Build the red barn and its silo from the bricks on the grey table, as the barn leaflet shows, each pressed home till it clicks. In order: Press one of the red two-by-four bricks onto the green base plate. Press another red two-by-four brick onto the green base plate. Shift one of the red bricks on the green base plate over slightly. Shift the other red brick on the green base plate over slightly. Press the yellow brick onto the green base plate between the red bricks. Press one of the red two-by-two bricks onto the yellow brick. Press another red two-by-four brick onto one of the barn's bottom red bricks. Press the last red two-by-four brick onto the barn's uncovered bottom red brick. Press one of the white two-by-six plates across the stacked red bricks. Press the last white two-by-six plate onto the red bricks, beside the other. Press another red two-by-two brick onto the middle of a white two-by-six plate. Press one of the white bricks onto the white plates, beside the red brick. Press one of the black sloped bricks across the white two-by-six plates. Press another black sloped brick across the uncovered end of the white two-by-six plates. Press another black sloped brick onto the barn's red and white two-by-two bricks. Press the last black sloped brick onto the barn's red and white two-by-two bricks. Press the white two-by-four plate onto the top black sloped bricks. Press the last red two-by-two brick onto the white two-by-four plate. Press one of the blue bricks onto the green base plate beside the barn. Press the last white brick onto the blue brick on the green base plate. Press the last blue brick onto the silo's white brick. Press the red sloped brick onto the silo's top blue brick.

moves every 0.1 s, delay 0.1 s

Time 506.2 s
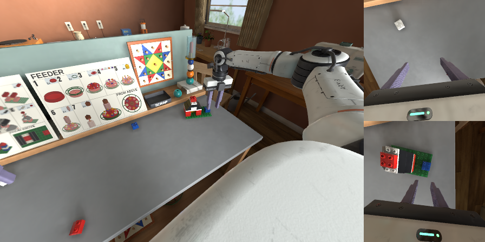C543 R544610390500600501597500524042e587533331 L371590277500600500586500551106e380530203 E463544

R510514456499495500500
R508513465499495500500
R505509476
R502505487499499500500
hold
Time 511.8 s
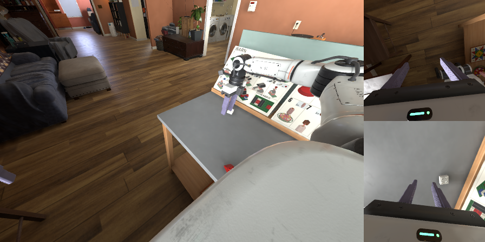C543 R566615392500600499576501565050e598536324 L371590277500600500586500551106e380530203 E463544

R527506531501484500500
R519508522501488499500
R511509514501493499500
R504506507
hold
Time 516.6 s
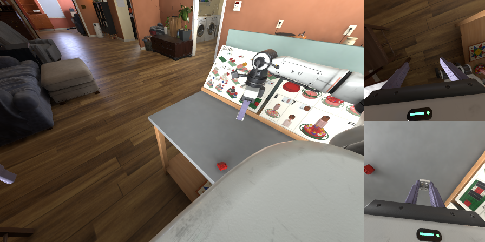C543 R574605368500600500549500587031e616540306 L371590277500600500586500551106e380531203 E463544

R501500499 L500500501 B500500441
B500500436
B500500431
B500500426
B500500423
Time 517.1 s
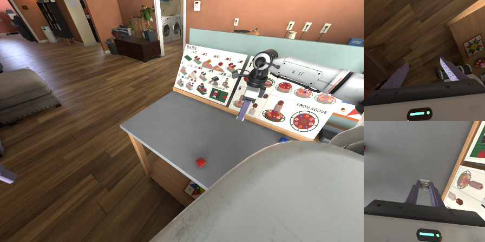C544 R574605368500600500549500587031e616540305 L371590277500600500586500551106e380531203 E463544

R501501500 B500500420
B500500419
B500500418
B500500418
B500500419
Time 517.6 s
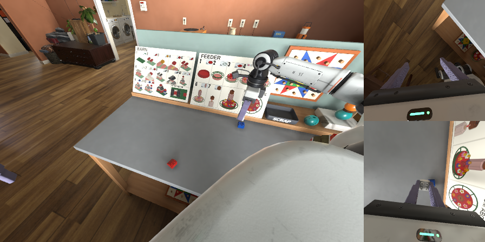C544 R574605368500600500549500587031e616540305 L371590277500600500586500551106e380531203 E463544

B500500421
B500500424
B500500428
B500500433
B500500438
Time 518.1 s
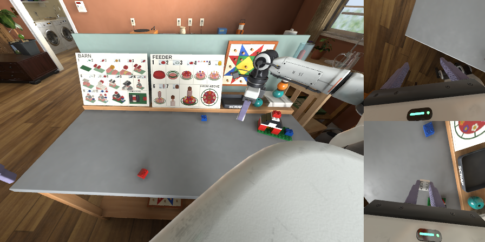C544 R574605368500600500549500587031e616540305 L371590277500600500586500551106e380531203 E463544

R499499500 B500500444
B500500450
R499500500 B500500458
B500500466
R499500500 L500500499 B500500474
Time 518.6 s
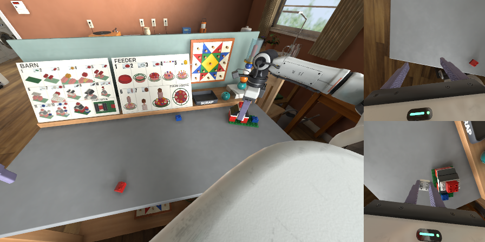C544 R574605368500600500549500587031e616540305 L371590277500600500586500551106e380531203 E463544

B500500482
B500500490
R499500501 L499500499
hold
hold
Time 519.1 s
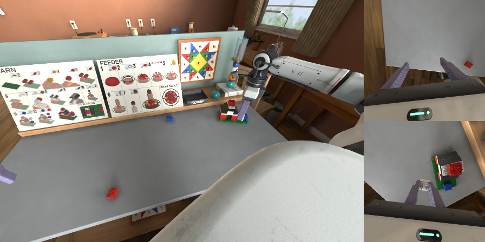C544 R573605368500600500549500587031e616540306 L371590277500600500586500551106e380531203 E463544

hold
hold
R509491510500495500500
R520486522500489500500
R529497532500484500500
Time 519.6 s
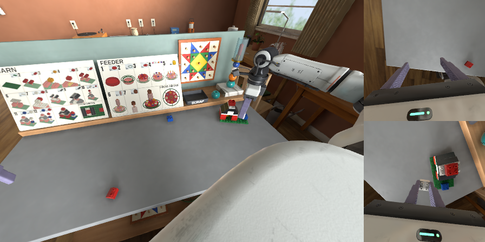C543 R576603371500600500544500590031e616540307 L371590277500600500586500551106e380531203 E463544

R534514538500481499500
R532524536501482499500
R526527529501485499500
R518524519501490499500
R510519511501494500500
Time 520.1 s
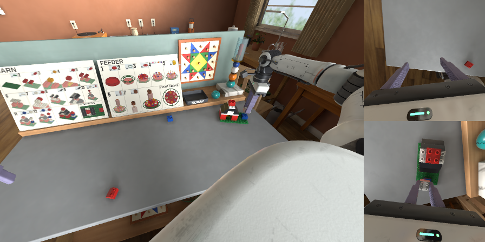C543 R591612388500600499515501599031e609538315 L371590277500600500586500551106e380531203 E463544

R505513505
R501508502
R500504500
hold
R500501499
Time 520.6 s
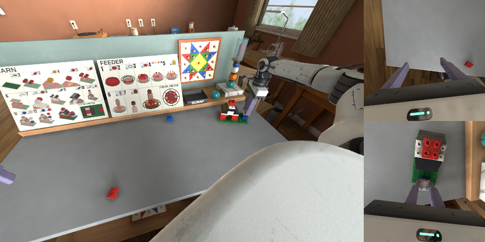C544 R593617390500600500512500599031e607538317 L371590277500600500586500551106e380531203 E463544

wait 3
R499501500
R499503500
R499503499500499500500
R499503499
R500504500
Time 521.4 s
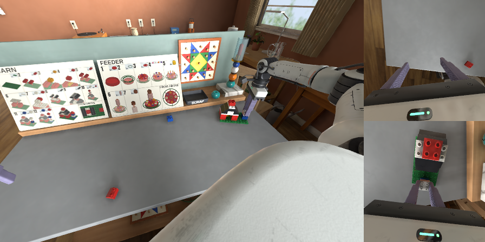C544 R593618390500600500511500599031e607538317 L371590277500600500586500551106e380531203 E463544

R500505501
R500506501
R500508500
R500512500
R500513500
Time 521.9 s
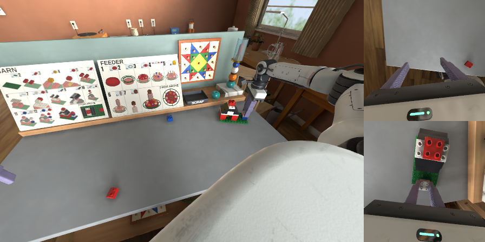C543 R593620390500600500511500599031e607539318 L371590277500600500586500551106e380531203 E463544

hold
R500514500
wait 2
R500507500
R500501500500500500511
R500500500
